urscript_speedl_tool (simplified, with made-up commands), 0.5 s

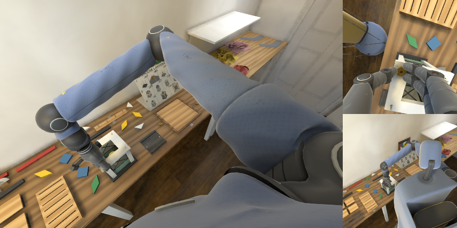R -336 695 254, 0 100 0, -84 0 54, 12, tips 0 -17 175, 15 16 177, -15 17 177. Base. Camera 903, 0 77 64, 100 0 0

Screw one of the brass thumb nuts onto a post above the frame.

speedl(in_tool([-0.002, 0.004, -0.003, -0.01, -0.01, -0.30]), a=5)
rq_move(236)
set_thumb([0.000, -0.034, 0.014])
set_index([0.000, 0.028, 0.010])
set_middle([0.000, 0.030, 0.010])
set_base([0.000, 0.000, 0.000])
